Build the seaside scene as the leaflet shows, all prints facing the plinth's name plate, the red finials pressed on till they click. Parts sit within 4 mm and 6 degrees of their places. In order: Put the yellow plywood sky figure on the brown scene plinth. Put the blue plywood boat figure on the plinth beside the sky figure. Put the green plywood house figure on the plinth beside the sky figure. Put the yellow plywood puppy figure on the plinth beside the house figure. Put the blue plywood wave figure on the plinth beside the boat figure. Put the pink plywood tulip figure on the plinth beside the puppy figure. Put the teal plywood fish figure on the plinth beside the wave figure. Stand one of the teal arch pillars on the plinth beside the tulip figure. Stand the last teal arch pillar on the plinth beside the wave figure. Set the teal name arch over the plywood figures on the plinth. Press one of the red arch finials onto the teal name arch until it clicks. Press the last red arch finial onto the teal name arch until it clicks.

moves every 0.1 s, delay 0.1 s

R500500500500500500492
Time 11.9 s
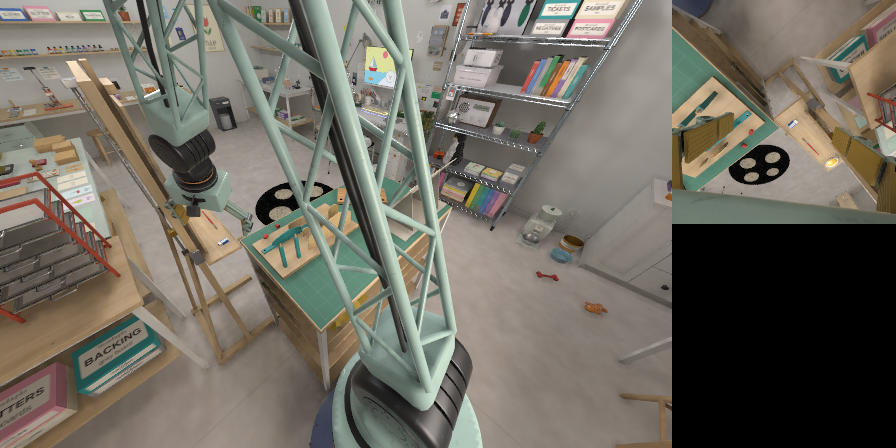C542 R407623383476593527403474501176e484450314

R506502504500502499500
R516504509499505497476
R529508516499508495500
R539511522499512492479
R545513526500514490500
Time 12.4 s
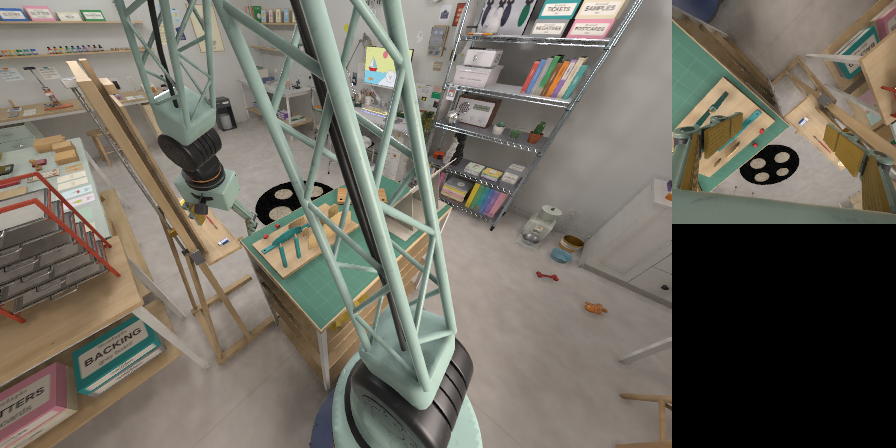C542 R415625387482594528403479509149e484451316

R548514529502515489477
R549513529503515488500
R549512528505514488476
R548513528506514487500
R549513528507514487476
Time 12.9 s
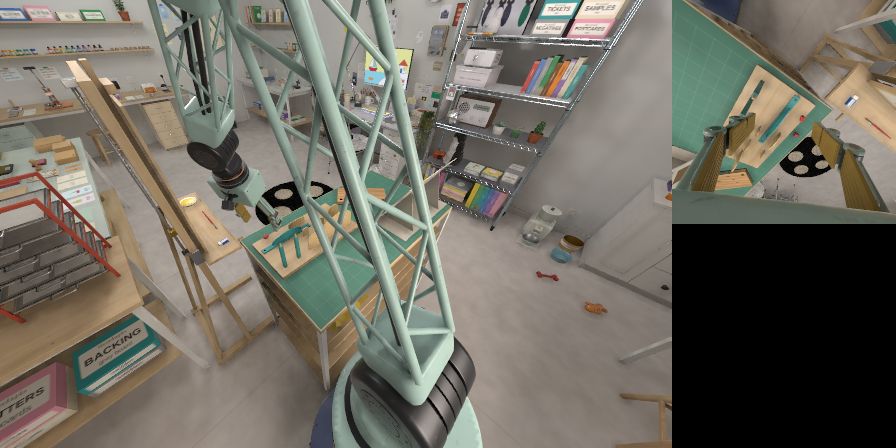C542 R442633403508594532406496535104e482455328

R547513529509514487500
R548513528510513488477
R548513528511512488500
R548513528511512488477
R548512528512511488500
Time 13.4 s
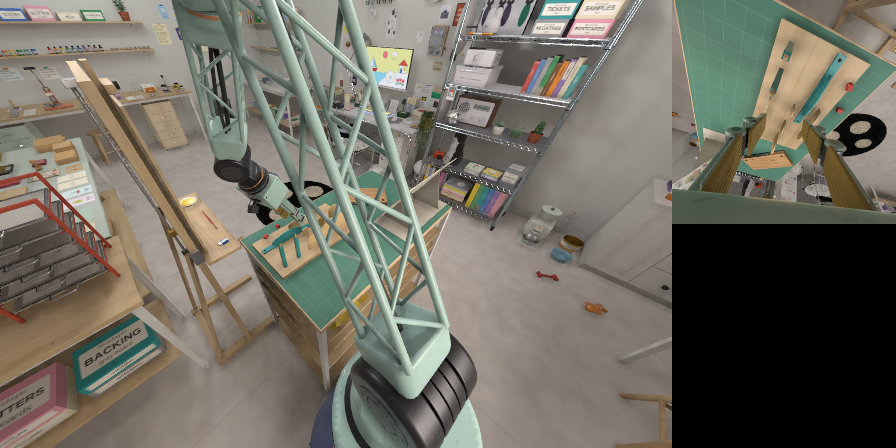C542 R465639416530587539416505553069e478461338

R548512528513510489477
R548513528514509490500
R547514527514508491482
R544513526514507492500
R539512523513506494495
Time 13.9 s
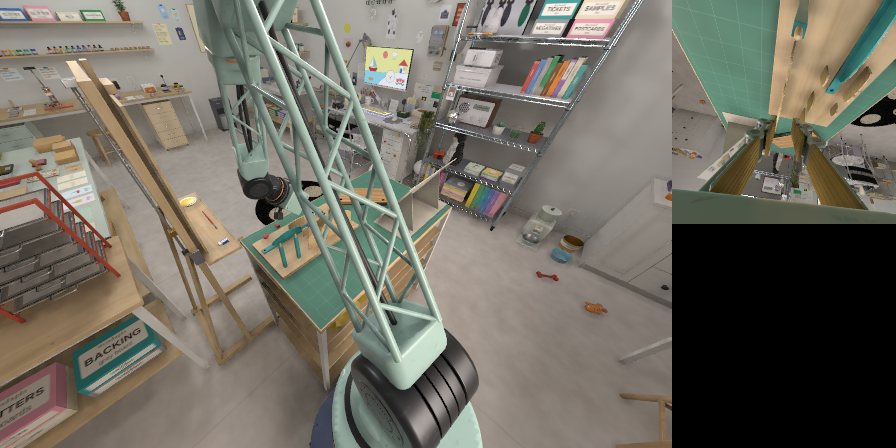C542 R492646431550571549428504569029e473475358

R530512518510504496500
R520512513506502497500
R511510509
R505508505
R503504502
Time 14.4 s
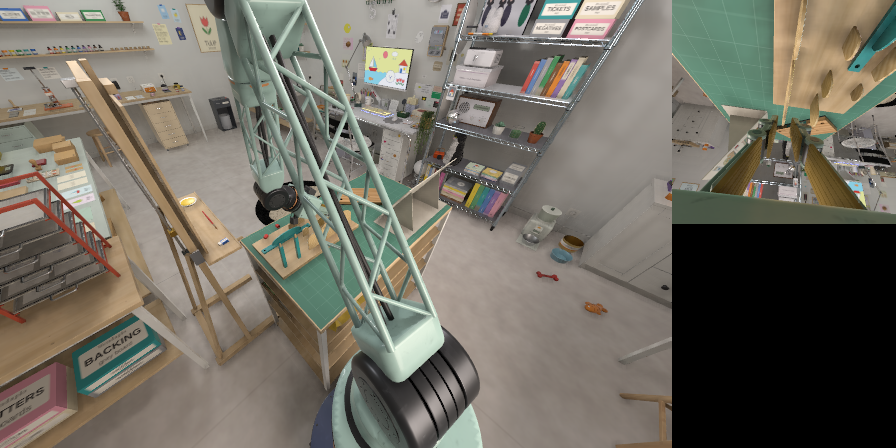C542 R501652438555565553431500572026e472483368

hold
R500501501
hold
hold
hold
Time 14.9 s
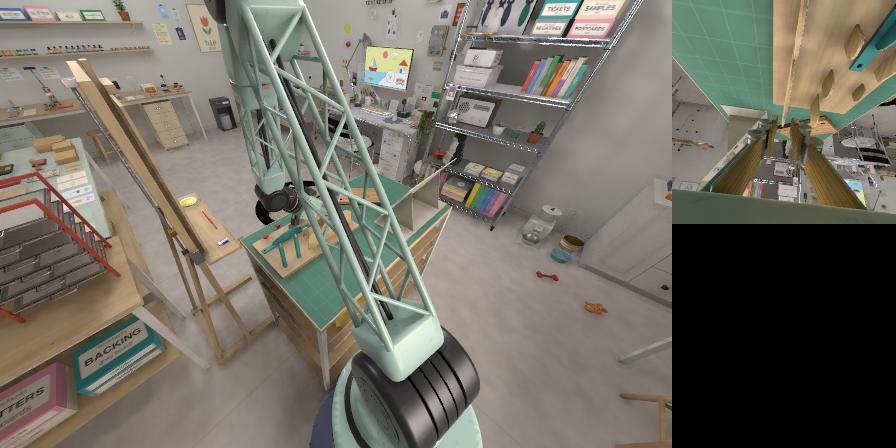C542 R502652438555565553430500572026e472483368

R505508503501500500500
R509517507501500500488
R510519509
R507513507
R504507503
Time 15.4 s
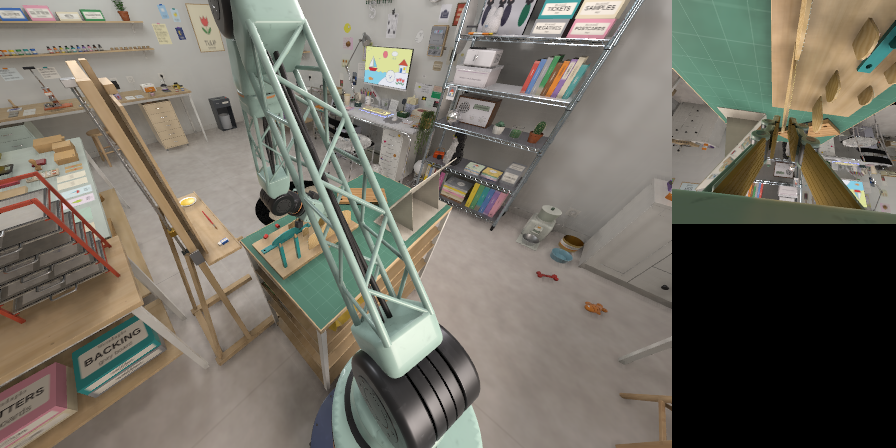C542 R505658441555564553431500572014e471489375

hold
R500500500
R500499500500500500486
hold
hold
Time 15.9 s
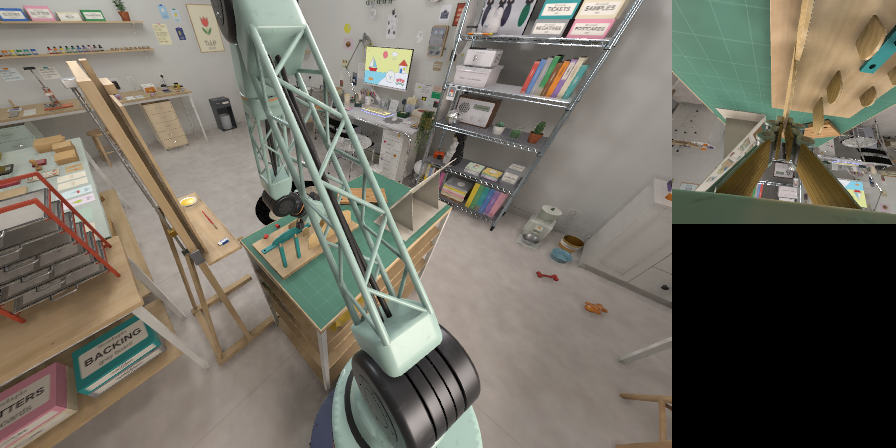C542 R505659441555564553430500572003e472489375

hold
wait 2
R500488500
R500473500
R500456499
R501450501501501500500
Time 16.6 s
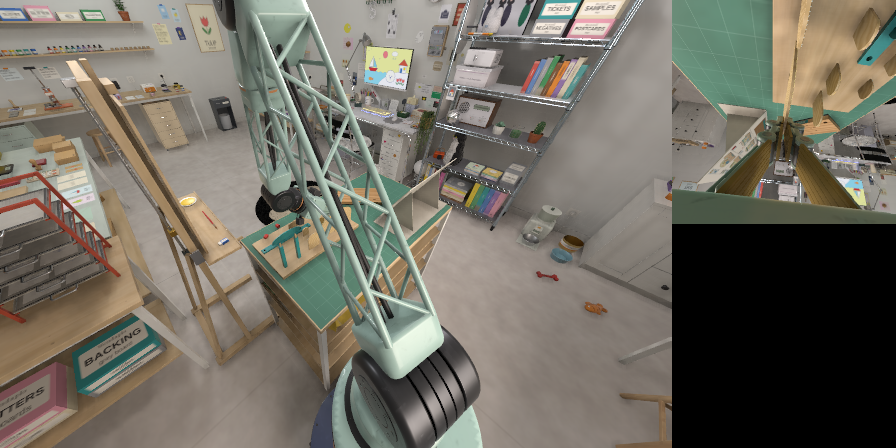C542 R505649441555564554430499572003e476481369

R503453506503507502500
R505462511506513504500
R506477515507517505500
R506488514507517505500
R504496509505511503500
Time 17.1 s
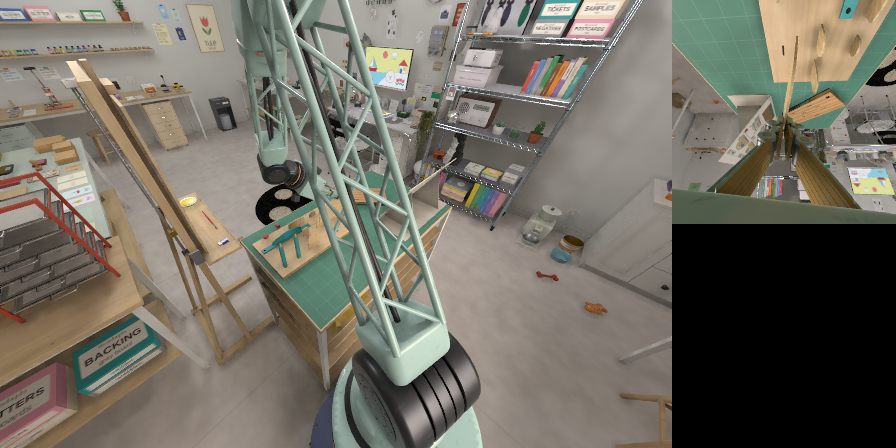C542 R507633446559565548445490583000e483472360

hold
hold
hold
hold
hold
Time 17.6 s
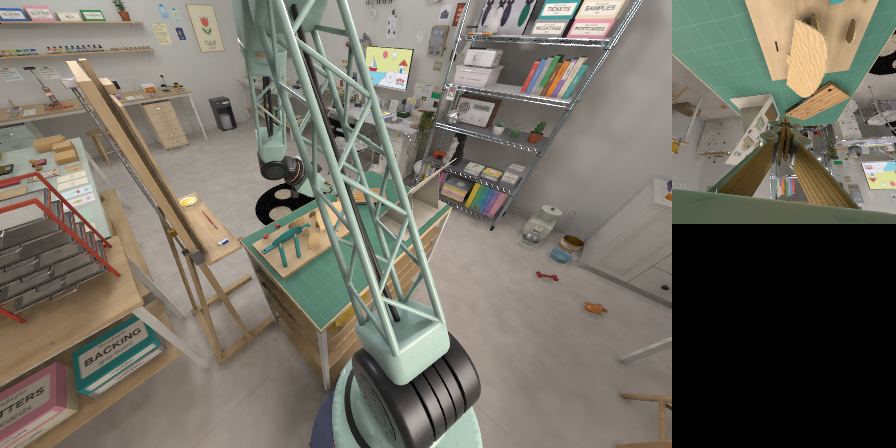C542 R508632447561564546450486586000e483473362

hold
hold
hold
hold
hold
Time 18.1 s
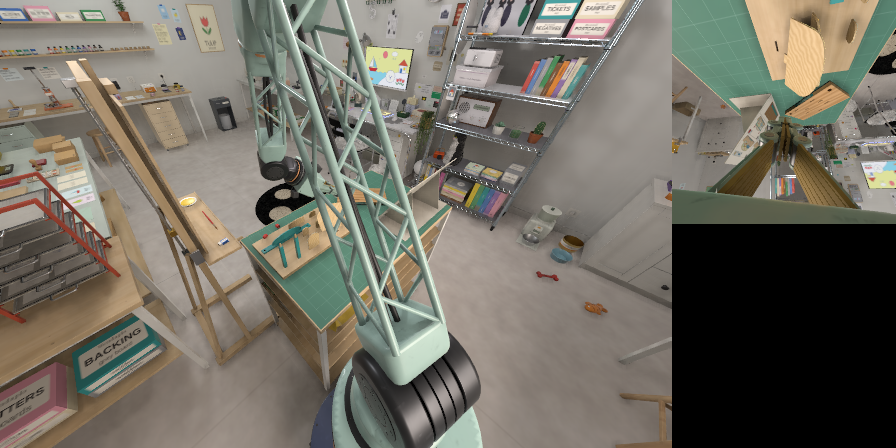C542 R508632447561564546450486586000e483473362

R495504502496500500500
R489509504491500499510
R482515507486500498508
R479518508483500497511
R477519509481500495500
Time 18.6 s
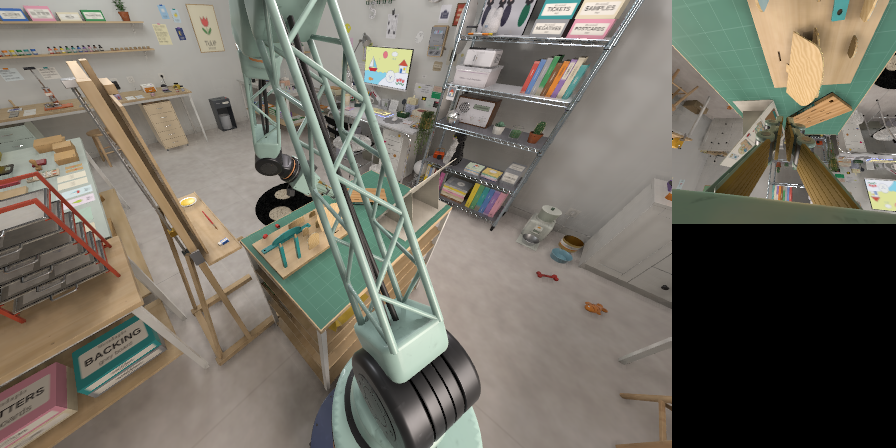C542 R503636449563569537450500587006e481476365

R477520510481499494509
R477520509482498492500
R478519508483498491504
R478518508484497490500
R478518509485497489503
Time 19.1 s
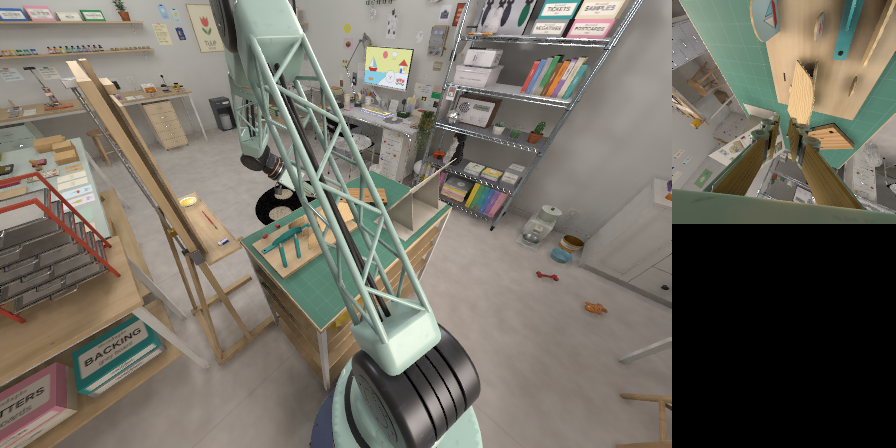C542 R490647454573568513451538579019e467497381

R479517508486497487500
R480518508487496486503
R482516507489496486500
R486514506492496487500
R494514506494496490500
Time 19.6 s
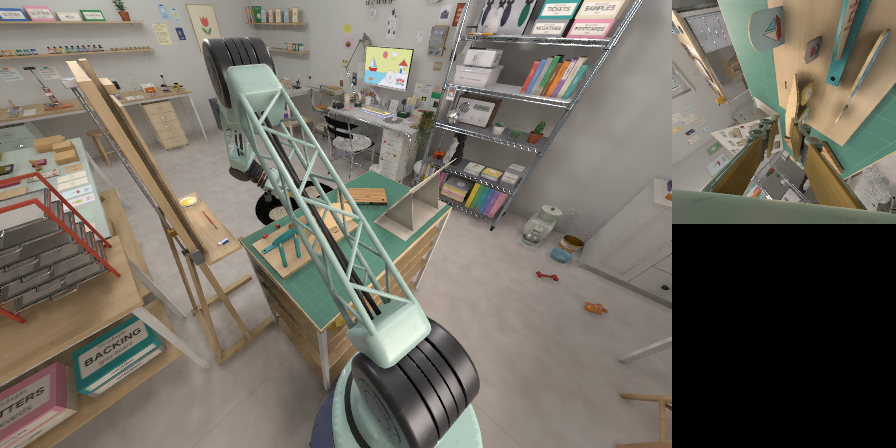C542 R480655457584554502458562566025e455518390

R503514504497497493500
R507510502
R506507501
hold
R502501500
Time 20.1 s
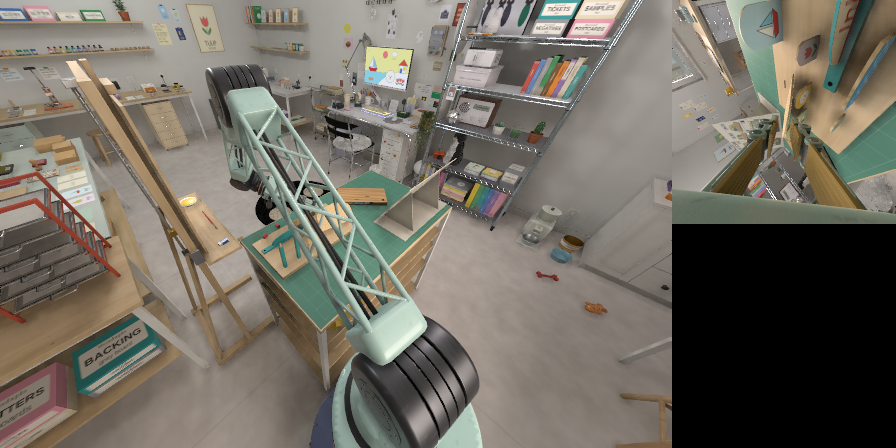C542 R481660458588547503461569562025e450530394

R500501500500500500500
hold
R500500500
hold
hold
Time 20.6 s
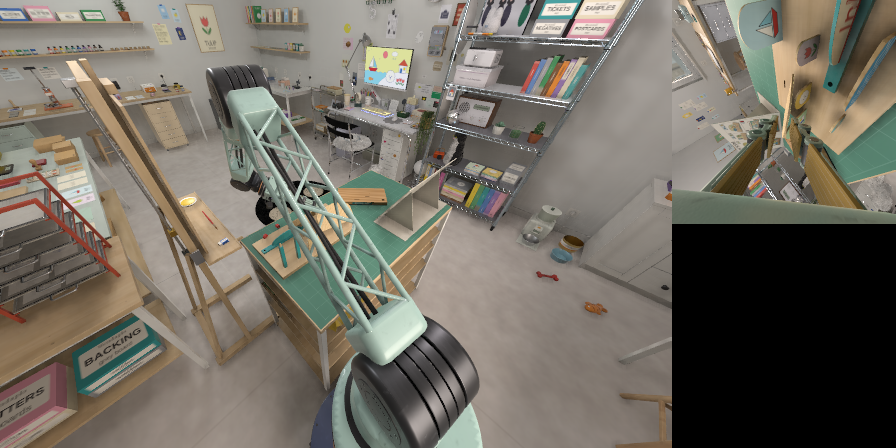C542 R481660458588547503461569562025e450530394

hold
R508508501500499499500
R515514501500499499489
R517517501
R513511500
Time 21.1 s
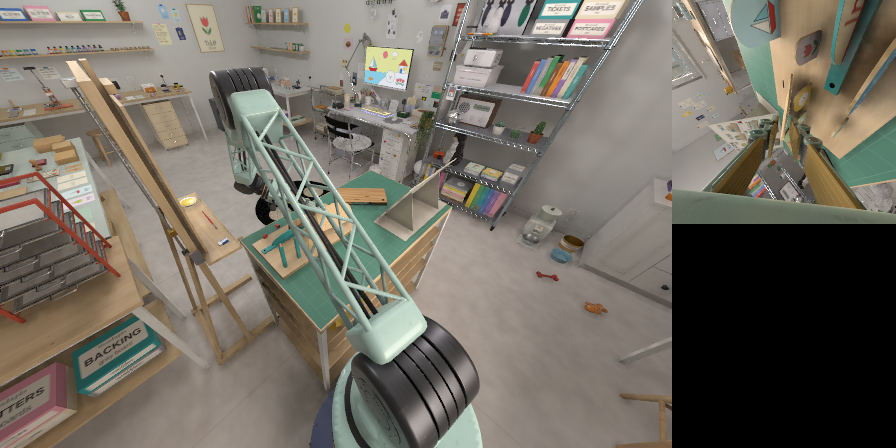C542 R485664458589546503462569561017e451531395

R507506500
hold
hold
R500500500500500500486
hold
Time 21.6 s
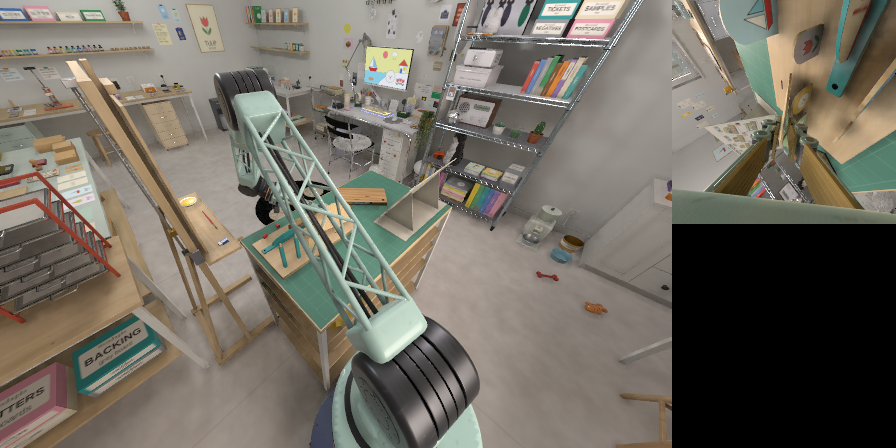C542 R488666459589546504462569561014e452532397

hold
hold
hold
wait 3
R500488500
R500474500
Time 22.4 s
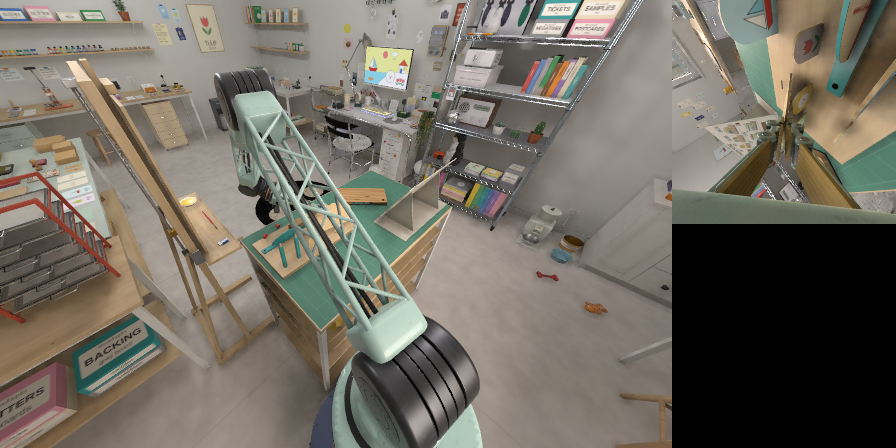C542 R488666459589546503462569561003e452532396

R500457500
R501449501500499501500
R505450505499495502500
R510458510499490504500
R513474515499486507500
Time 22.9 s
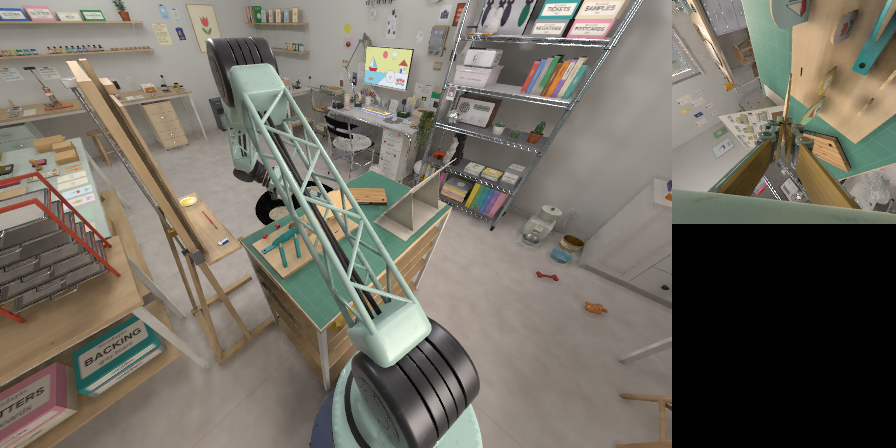C542 R489646460587548507458568560003e457516390

R515489517498484508500
R516498518498482509500
R516501518498482510500
R515501516498482511500
R516502517497482511500
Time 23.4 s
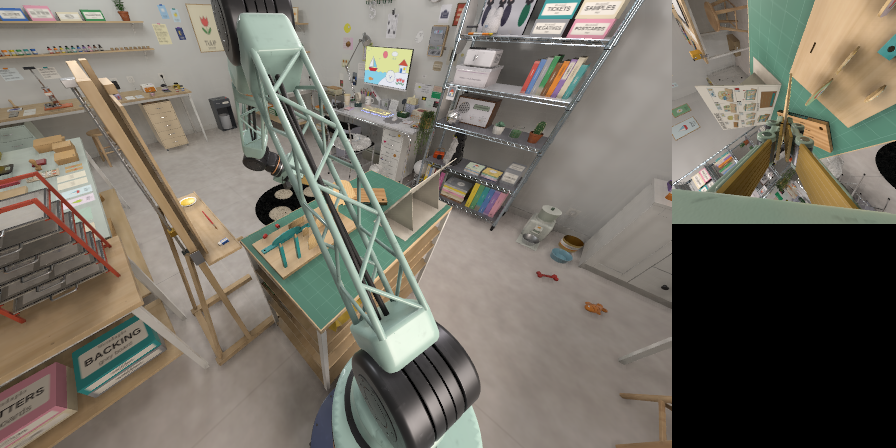C542 R497640469573561530432562540003e473493380

R517502517497483512500
R517501518497483512500
R517501519497483513500
R517502519497483513500
R518502519497483513500
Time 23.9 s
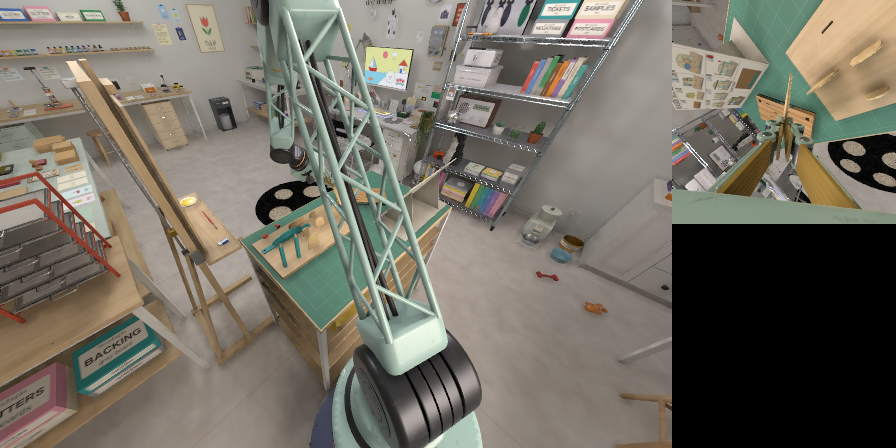C542 R506641478549574545414549514003e493481377

R519502519498483513500
R519502520498483513500
R519502520499483514500
R519501520499486515500
R519501520500490517500
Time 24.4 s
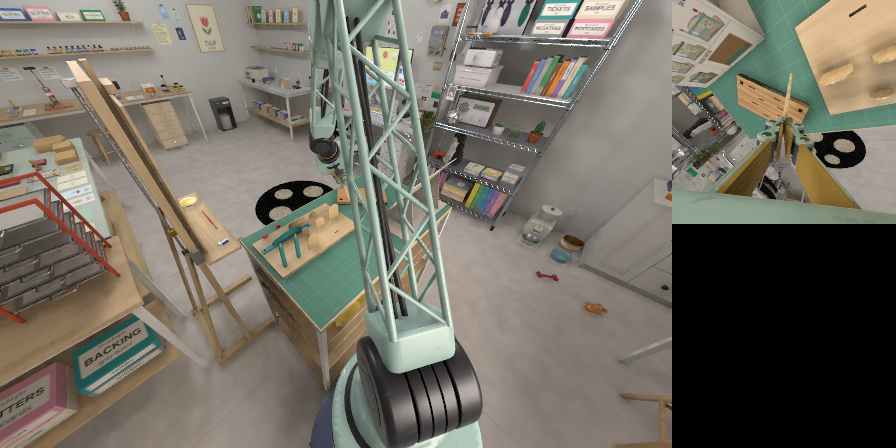C542 R515642488519584552406530486003e515475377

R518501519500494517500
R516501517500497517500
R515499518501498517500
R516500519501497517500
R518499522502492516500
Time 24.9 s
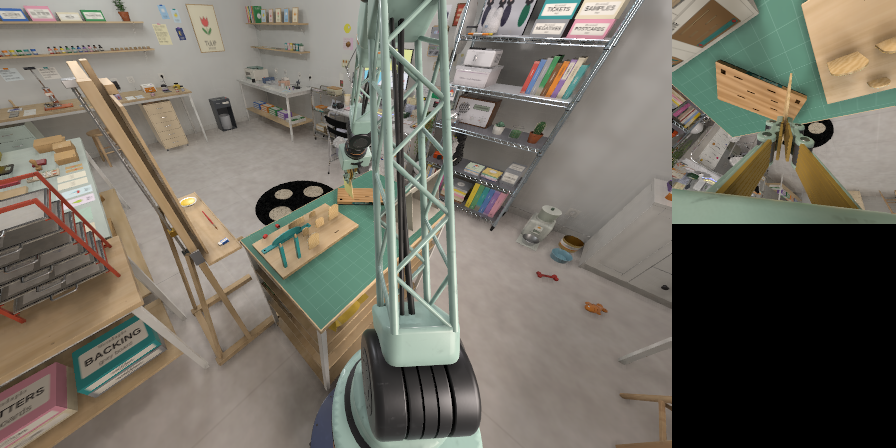C542 R523643496491585552402502478003e534478381

R519498525504487514500
R520501521504484512500
R520501521505483511500
R519502520505482510500
R518502519505482510500
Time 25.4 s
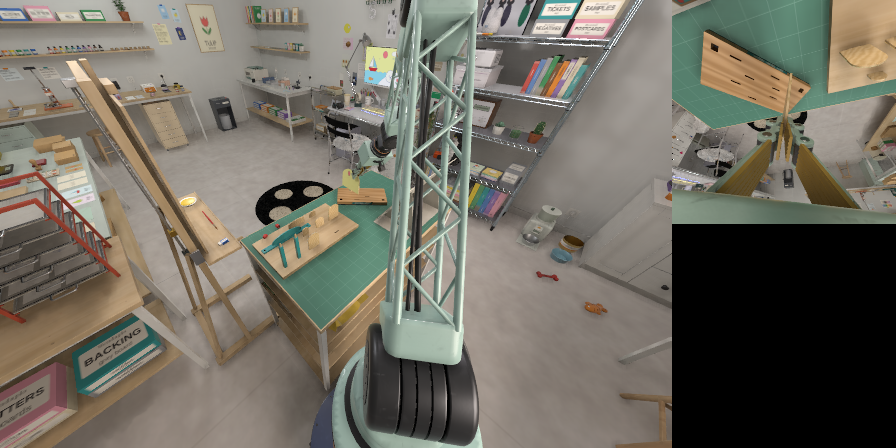C542 R532643506461578549412485455003e555489390

R517502519506481509500
R517502518506482508500
R517502518506482507500
R516502517507482506500
R516502517507482506500
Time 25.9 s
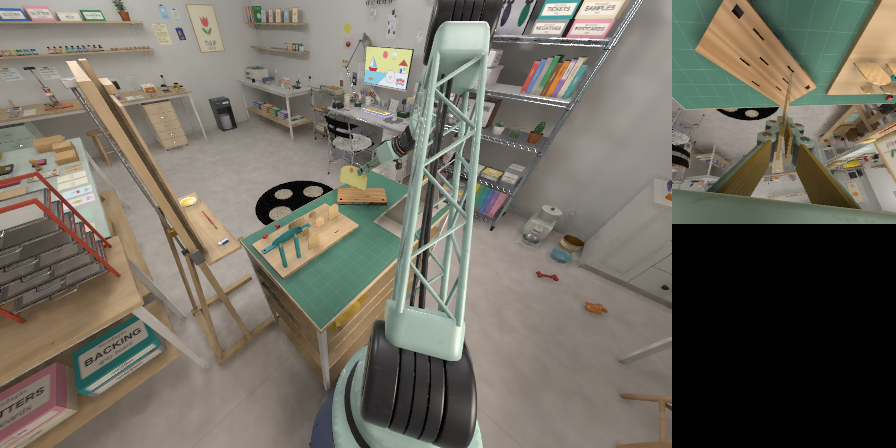C542 R540644514440570539432480430003e568503399

R515502517507482505500
R515503517507481504500
R514503516508481503500
R514503516508482502500
R514503515508483501500
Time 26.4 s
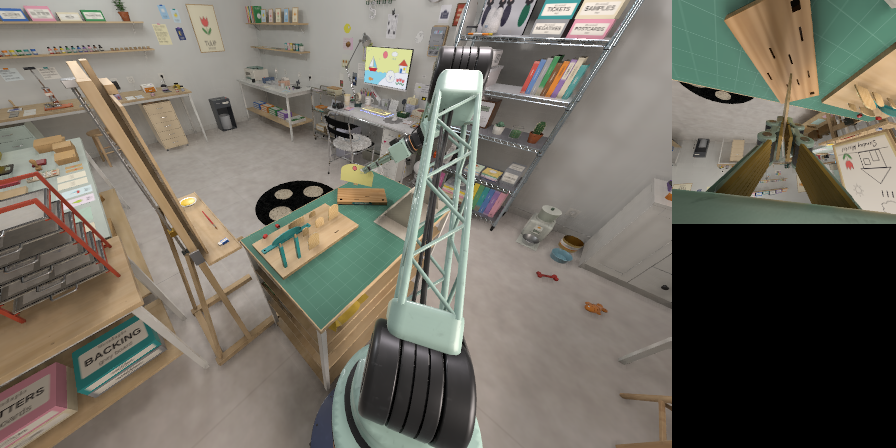C542 R548645522425563519464486408003e581530412

R514503515508482500500
R513505515507483499500
R511511514507485499500
R508519511506488499500
R504524507504493500500
